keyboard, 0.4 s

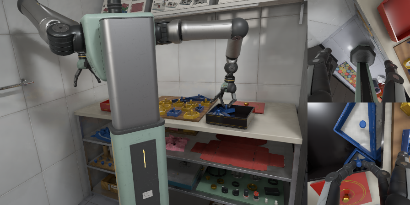R 426 427 1355, -8 100 6, -80 -9 59, 10, tips 0 -14 145, 23 95 136, 0 14 147, -23 95 136. L -436 233 1405, 0 100 0, 92 0 39, 126, tips 0 76 145, 23 -74 147, 0 -74 147, -23 -74 147. Base. Camera 495, -2 27 96, 100 7 0

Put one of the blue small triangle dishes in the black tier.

R> a1 f6 w1 x10
